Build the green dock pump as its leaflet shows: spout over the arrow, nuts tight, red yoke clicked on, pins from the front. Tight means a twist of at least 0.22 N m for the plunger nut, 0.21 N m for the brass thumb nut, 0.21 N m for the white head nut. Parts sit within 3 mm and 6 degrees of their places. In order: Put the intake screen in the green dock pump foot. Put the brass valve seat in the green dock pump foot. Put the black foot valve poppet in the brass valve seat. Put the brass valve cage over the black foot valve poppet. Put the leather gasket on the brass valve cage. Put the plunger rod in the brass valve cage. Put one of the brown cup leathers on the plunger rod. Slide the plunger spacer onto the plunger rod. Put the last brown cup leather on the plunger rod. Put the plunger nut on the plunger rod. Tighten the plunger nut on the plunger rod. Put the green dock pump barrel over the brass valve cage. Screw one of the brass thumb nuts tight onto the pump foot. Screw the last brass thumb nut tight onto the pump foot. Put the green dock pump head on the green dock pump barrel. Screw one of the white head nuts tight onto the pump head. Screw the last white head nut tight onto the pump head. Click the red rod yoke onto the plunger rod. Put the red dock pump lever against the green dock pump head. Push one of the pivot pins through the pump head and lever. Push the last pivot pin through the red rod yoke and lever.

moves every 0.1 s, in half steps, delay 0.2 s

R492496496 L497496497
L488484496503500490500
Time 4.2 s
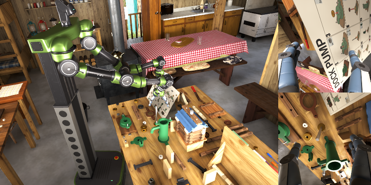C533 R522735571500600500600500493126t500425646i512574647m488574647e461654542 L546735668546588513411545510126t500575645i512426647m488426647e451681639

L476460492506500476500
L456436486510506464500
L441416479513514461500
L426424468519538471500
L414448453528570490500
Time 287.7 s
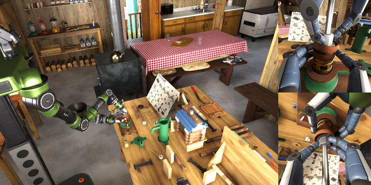C533 R448757579527592528426501568021t500479644i512518646m488518646e380711498 L446768579595500530530499405050t500534645i512469647m488466647e319721555

R499494496500496500500t500506498i500495498m500495498
R499494496500490500500t500499500i500501500m500501500
R500494496500478500500t500498500i500502500m500502500
R500496496500448500500t500497500i500503500m500502500
R502498495498414501500t500496500i500504500m500503500
R503498497498388501500t500495500i500508500m500507500 Lt500485497i500509498
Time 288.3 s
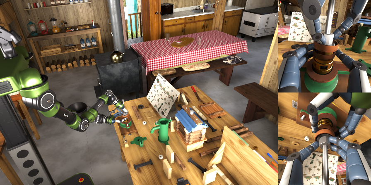C533 R448757579525592530422501563026t500477644i512519646m488520646e380711497 L446768579595500531531500405050t500534645i512469646m488466647e319721555

R505498496500376500500t500497501i500508501 Lt500484496
R506500498502372499500t500498501i500509501 Lm500513497
R506500500502374499500i500508502
R506500500504386499500i500508501 Lt500485497
R506500500504404499500
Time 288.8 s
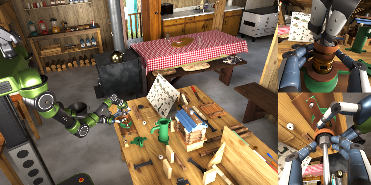C533 R448757579498593537400499496037t500472645i512525646m488527646e381715488 L446768579595500531531499405050t500534645i512469646m488466646e319721555

R506500498503434497500i500507501
Ri500507502 Lt500483497
Ri500506502 Lt500482496
Ri500505502
Li500508499
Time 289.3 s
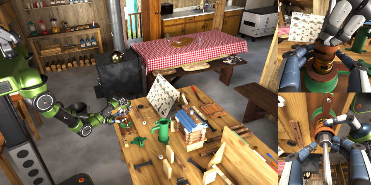C533 R448756580480592533414500448039t500472645i512529646m488528646e387713488 L446768579595500531531500405050t500535645i512470645m488467646e319721555

Ri500504501
Rt500504500i500498500m500496500
Rt500510500i500489500m500489500
Rt500507498i500494498m500495499
Rt500517494i500484496m500488497
R502504495t500525488i500476491m500483493
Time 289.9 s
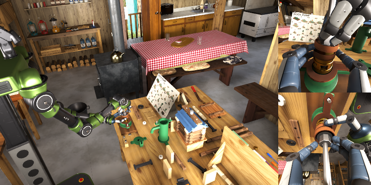C533 R448756580479592533415500447033t500476645i512527647m488524646e387713488 L446768579595500531531500405050t500535645i512470645m488467646e319721555

R499500498502498499500t500526488i500479493m500480493
Rt500526488i500481493m500479492
hold
hold
hold
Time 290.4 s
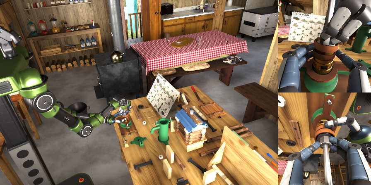C533 R449757579480592533415500447021t500481644i512519645m488520645e387713488 L446768579595500531531500405050t500535645i512469646m488467646e319721555

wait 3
R497498497500502500500
R497498497500508500500
R497498497500516500500
R497498497500524500500
R496498495502532499500
R496498495501540497500
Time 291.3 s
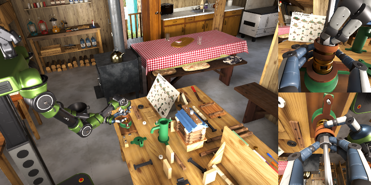C533 R449757579480592533413500450021t500481644i512519645m488520645e387714487 L446768579595500531531500405050t500534645i512469646m488467646e319721555

R496498495501546497500
R496498495499548498500
R496498495500550500500
R495500498500550500500
R495500498500550500500
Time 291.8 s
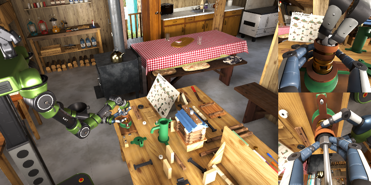C533 R449757579491592538403500477021t500481644i512519645m488520645e382715486 L446768579595500531531500405050t500534645i512469646m488467646e319721555

R495498498499548498500
R494498496499548498500
R494498496499548498500
R495498498499550498500t500524489
R495500498500550500500
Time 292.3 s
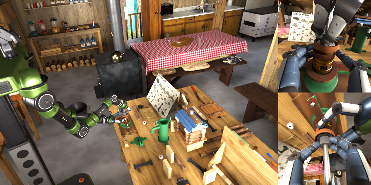C533 R448757579502592538400500506021t500481644i512519645m488520645e380715488 L446768579595500531531500405050t500534645i512469646m488467646e319721555

R495500498500550500500
R495498498500550500500t500522490i500483494m500480492
R495498498499548498500t500523490i500482494
R495498498499548498500t500524489i500481493m500479491
R495498498499548498500
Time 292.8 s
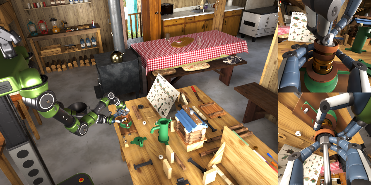C533 R448757579515592536408500538021t500481644i512519645m488520645e379714491 L446768579595500531531500405050t500534645i512469646m488467646e319721555

R495498498499548498500
R497498497499536498500
hold
hold
hold
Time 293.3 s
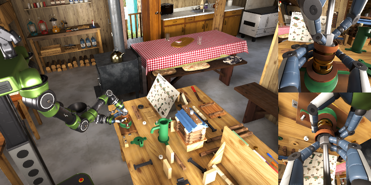C533 R448757579526592529424501565021t500481644i512519645m488519645e380711497 L446768579595500530530499405050t500534645i512469646m488467646e319721555

hold
hold
R499498498500498500500t500513496i500490497m500489497
R499496498500496500500t500499500i500499500m500499500
R499496498500490500500t500499500i500502500m500501500
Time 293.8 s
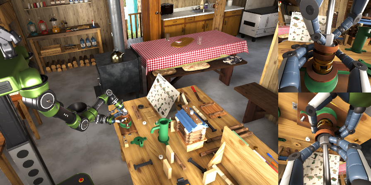C533 R448757579527592528427501568021t500481644i512519645m488520645e380711498 L446768579595500530530499405050t500534645i512469646m488467646e319721555

R499496496500478500500t500498500i500503500m500503500
R500498496500448500500t500497500i500504500m500503500
R503498497500416500500m500503500
R506500498500390500500i500503500
R506500498500378500500i500503500
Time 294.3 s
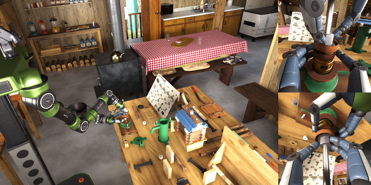C533 R448756579522592532417500556029t500477644i512522645m488523646e380712496 L446768579595500531531499405050t500534645i512469646m488467646e319721555

R506498498502372499500i500503500
R508498499502374499500
R508498499504386499500i500504501
R507498502503406497500
R504498500503436497500t500501499
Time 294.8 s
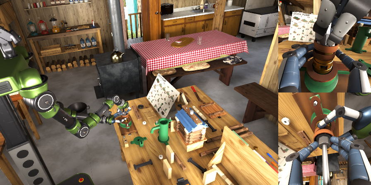C533 R448757579491593536402498479032t500475644i512523645m488525646e382715487 L446768579595500531531499405050t500534645i512469646m488467646e319721555

Ri500503501
hold
Ri500502501
hold
hold
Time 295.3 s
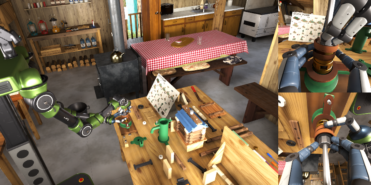C533 R449757579480593532415500447032t500476643i512525645m488525646e387713488 L446768579595500531531499405050t500534645i512469646m488467646e319721555

Rt500499502i500501502m500498501
Rt500501502i500493502m500497501
Ri500496501m500496501
Rt500504501i500496500m500495500
Rt500504500i500496500m500495500
Rt500501500i500499500m500499500
Rt500509496i500492497m500492497
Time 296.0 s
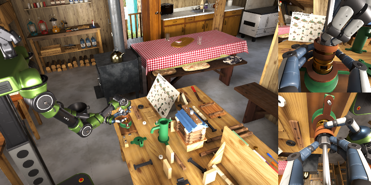C533 R449757579480592532416500446027t500477646i512520647m488521647e387713488 L446768579595500531531499405050t500534645i512469646m488466646e319721555

Rt500519492i500486495m500485494
Rt500516493i500488495m500487495
Rt500515494i500488496
Rt500515494m500487495
Rt500516494i500488496m500486495
Ri500487496
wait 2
R497496499500504500500
R497498499500508500500
R497498499500516500500
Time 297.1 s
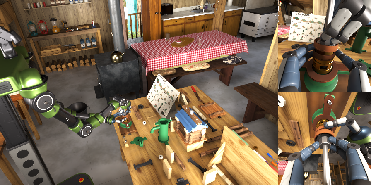C533 R449757579480592532416500446022t500480644i512518646m488519646e387713487 L446768579595500531531499405050t500534645i512469646m488466646e319721555

R497498497502524499500
R497496497502534499500
R497496497502540499500
R497496497500546500500t500517493
R497498497500548500500t500516494i500488496
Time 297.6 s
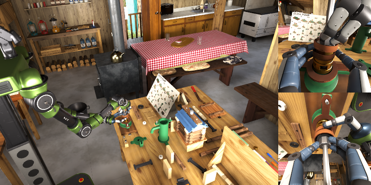C533 R449757579483592534410500456022t500480644i512518646m488519646e386714487 L446768579595500531531499405050t500534645i512469646m488466646e319721555

R497498497500550500500
R495498498501550497500
R497496497501550497500t500517493i500487495
R495496498501550497500t500516495i500488496
R497496497500548500500
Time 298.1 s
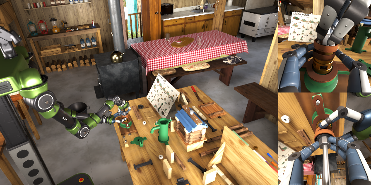C533 R449757579494592538401500486022t500480644i512518646m488519646e382715487 L446768579595500531531499405050t500534645i512469646m488466646e319721555

R497498497500548500500t500516494
R497498497500548500500
R495498498499550498500t500515494m500487496
R495498498499550498500i500489496m500488496
R495498498499550498500t500514495
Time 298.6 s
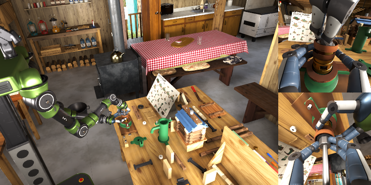C533 R448757579507592538402500518022t500480645i512518646m488519646e380715489 L446768579595500531531500405050t500534645i512469646m488466646e319721555

R495498498499550498500
R497498497500550500500
R497498497500550500500
R497496497500548500500
R497496497499536498500t500516494i500487496m500486495
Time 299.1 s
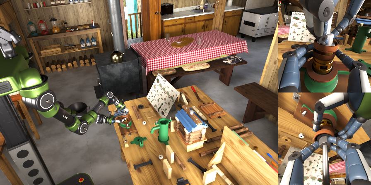C533 R448757579520592534413501549022t500480645i512518646m488519646e379713493 L446768579595500531531499405050t500534645i512469646m488466646e319721555

Rt500518492i500486495m500484494
Rt500520491i500484494m500482493
hold
hold
Rt500520491i500483494
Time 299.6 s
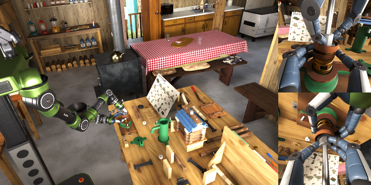C533 R448757579527592528426501567021t500480644i512518646m488519646e380711498 L446768579595500530530500405050t500534645i512469646m488466646e319721555

Rt500516494i500486496m500485495
Rt500506498i500495499m500494499
R499494498500496500500t500499500i500501500m500501500
R499494498500490500500t500498500i500502500m500502500
R499496498500480500500t500497500i500503500m500503500
R501496497500450500500t500496500i500504500m500503500
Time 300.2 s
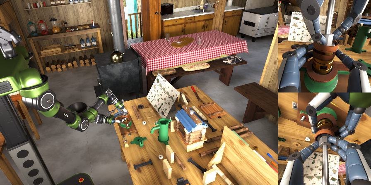C533 R448757579527592528426501567024t500479645i512519646m488521647e380711498 L446768579595500531531500405050t500534645i512468646m488466646e319721555

R503496497501418502500t500495500i500508500m500505499
R503498497501392502500t500496500i500509500 Lt500484497i500510498m500512499
R505498496500378500500t500497501i500509501m500503500
R506500498500374500500i500508501
R506500498501374497500i500507501
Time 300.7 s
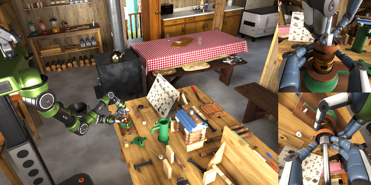C533 R448756579511592536405500531035t500473645i512525646m488526646e380714492 L446768579595500531531499405050t500534645i512468646m488466646e319721555

R506502498503384497500t500499500i500507501
R506502500504402499500 Lt500485497
R506500498504432499500
Ri500506502 Li500509498m500511498
R502502495501482497500
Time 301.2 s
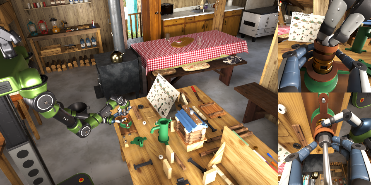C533 R448756580483592534410499457039t500471646i512528646m488527647e385714487 L446768579595500531531499405050t500534645i512469646m488467647e319721555

Ri500504502
hold
Ri500502501
Rt500503500i500498500m500497500
Rt500511500i500488500m500490500
Rt500506499i500494499m500495499
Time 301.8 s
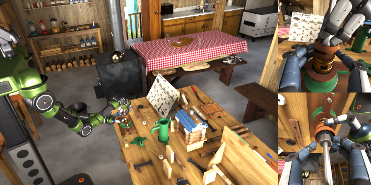C533 R448756580479592533415500447040t500471646i512530647m488527647e387713488 L446768579595500531531500405050t500535645i512470646m488467647e319721555

Rt500516494i500485496m500488496
Rt500524489i500477492m500481493
Rt500527487i500478492m500479492
hold
hold
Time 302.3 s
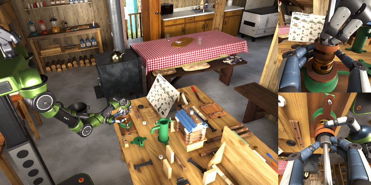C533 R449757579479592533415500447022t500480644i512521645m488519645e388713488 L446768579595500531531500405050t500535645i512469646m488467647e319721555

hold
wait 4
R497498497500504500500
R497498497500508500500
R496498495500516500500
R498498494500522500500
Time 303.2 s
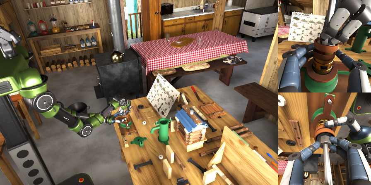C533 R449757579480592533415500447021t500481644i512520645m488518645e387713488 L446768579595500531531500405050t500535645i512469646m488467647e319721555

R496498495500532500500
R496498495502540499500
R496498495502546499500
R496498495501550497500
R496498495499550498500
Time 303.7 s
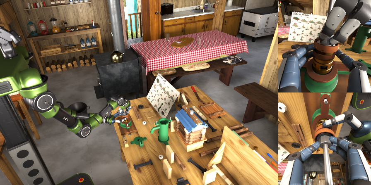C533 R449757579485592535408500461021t500481644i512520645m488518645e385714487 L446768579595500530530500405050t500535645i512469646m488467647e319721555

R496498495499550498500
R496498495500550500500
R496498495500550500500
R496498495500550500500
R494498496499550498500
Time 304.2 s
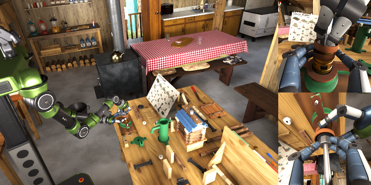C533 R449757579497592539400500492021t500481644i512520645m488518645e381716487 L446768579595500530530500405050t500535645i512469646m488467647e319721555

R495498498499550498500
R495498498499550498500
R495498498500550500500
R494498496500550500500
R495498498500550500500
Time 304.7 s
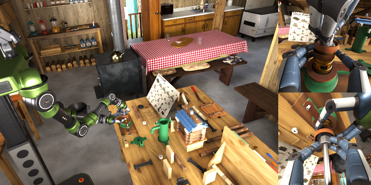C533 R448757579510592538403500525021t500481644i512520645m488518645e380715489 L446768579595500530530500405050t500535645i512469646m488467647e319721555

R495498498499550498500
R495498498499550498500
R495498498499548498500
R497498497500536500500
R497498497
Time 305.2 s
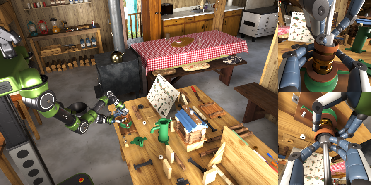C533 R448757579522592533416500555021t500481644i512520645m488518645e379713494 L446768579595500530530500405050t500535645i512469646m488467647e319721555

R497498497498510501500
hold
hold
hold
R499496496t500520492i500483494m500484494 L500498500
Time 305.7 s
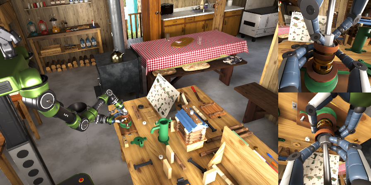C533 R448757579527592529426500568021t500481644i512520646m488518645e380711498 L446768579595500530530499405050t500535645i512469646m488467647e319721555

R499496496500496500500t500508497i500493498m500494498
R499494496500490500500t500499500i500501500m500501500
R499496496499478498500t500498500i500502500m500502500
R500496496500446500500t500497500i500503500m500503500
R503498497500414500500t500497500i500504500m500503500
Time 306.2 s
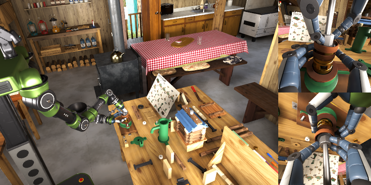C533 R448756579526592529425500566024t500479644i512522646m488520645e380711498 L446768579595500531531499405050t500535645i512469646m488467647e319721555

R505500496500390500500m500503500
R506500498500378500500i500504500
R506500498502372499500m500501500
R506498500501374497500i500504501
R508498499503386497500
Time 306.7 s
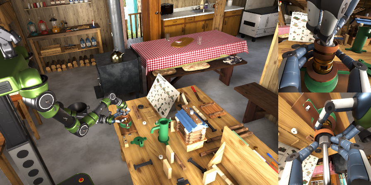C533 R448757579504593537401499513031t500476644i512524645m488524646e380715490 L446768579595500531531499405050t500535645i512469646m488467647e319721555

R509498501505404496500
R506498500506436498500i500504501
R505500496504464499500i500504501
hold
hold
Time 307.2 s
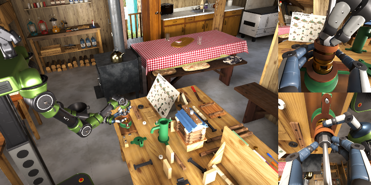C533 R448756579480592533413499450032t500475644i512526646m488524646e386714488 L446768579595500531531500405050t500535645i512469646m488467647e319721555

Ri500503501
R499500498
Rt500501501i500500501m500498501
Rt500502501i500492501m500497501
Rt500502501
Rt500504500i500496500m500496500
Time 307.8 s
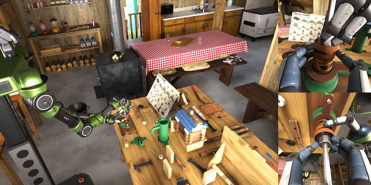C533 R449756579479592533415499447031t500476645i512525646m488523646e387713488 L446768579595500531531500405050t500535645i512469646m488467647e319721555

Rt500499500i500496500m500495500
Rt500510497i500493498m500493498
Rt500520492i500484494m500485495
Rt500528487i500480491m500481492
Rt500525489i500481492
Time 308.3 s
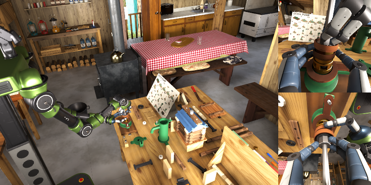C533 R449757579479592533415500447024t500478645i512518646m488519646e387713487 L446768579595500531531499405050t500534645i512469646m488467647e319721555

Ri500480492m500480492
Rt500523490i500481492
Rm500481492 Lt500484496i500508499m500512497
Ri500481493
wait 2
R497496499499502498500 Lt500484496i500510498m500513497
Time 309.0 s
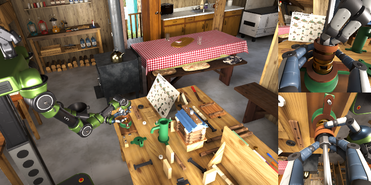C533 R449757579479592533415500447021t500480644i512518646m488519646e387713487 L446768579595500531531499405050t500534645i512468646m488466646e319721555

R497498497499508498500
R497498497500516500500t500522491
R497498497500524500500
R497498497502534499500
R497496497501542497500
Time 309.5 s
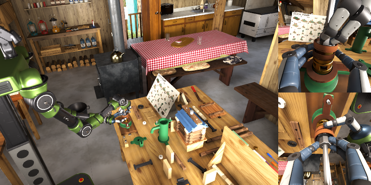C533 R449757579481592533413500451021t500480644i512518646m488519646e387714487 L446768579595500531531499405050t500533645i512468646m488466646e319721555

R497496497501546497500
R497496497500548500500 Li500511498m500514497
R497498497500550500500
R497498497500550500500 Lt500484496
R497498497499550498500t500522491i500483493m500482493
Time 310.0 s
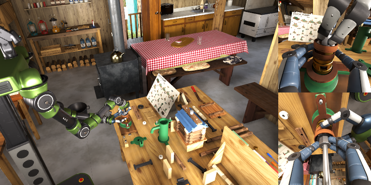C533 R449757579491592538403500476021t500480644i512517646m488519646e383715486 L446768579595500531531500405050t500533645i512468646m488466646e319721555

R494496496499550498500
R495496498499550498500
R497498497501550497500
R497498497501550497500
R497498497499548498500
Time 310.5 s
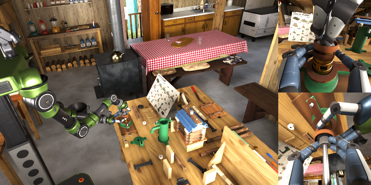C533 R448757579504592538400500510021t500480644i512517646m488519646e380715488 L446768579595500531531500405050t500534645i512468646m488466646e319721555

R497496497500548500500
R497496497500548500500
R495498498500550500500
R495498498499550498500
R495498498499550498500
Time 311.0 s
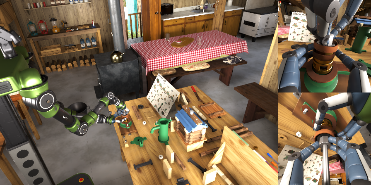C533 R448757579516592536409500541021t500480644i512518646m488519646e379714491 L446768579595500530530500405050t500534645i512468646m488466646e319721555

R497496497499548498500
R497496497499534498500
hold
hold
hold
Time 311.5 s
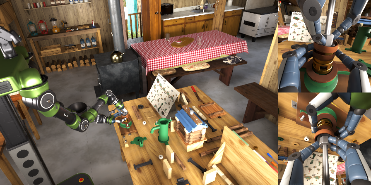C533 R448757579526592529425500566021t500480644i512518646m488519646e380711497 L446768579595500530530499405050t500534645i512468646m488466646e319721555

R499498496500502500500
hold
hold
R499496496t500516494i500486495m500486495
R499494496498496501500t500506499i500495499m500495499
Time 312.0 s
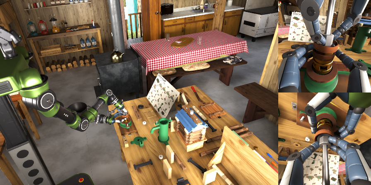C533 R448757579527592529427500568021t500480644i512518646m488519646e380711498 L446768579595500530530499405050t500534645i512468646m488466646e319721555

R500494496498488501500t500499500i500501500m500501500
R500494496500476500500t500498500i500502500m500502500
R501496497500446500500t500497500i500503500m500503500
R503498497500416500500t500496500i500504500m500503500
R506500498500390500500t500495500i500507500m500506500
R506500498500378500500m500505500
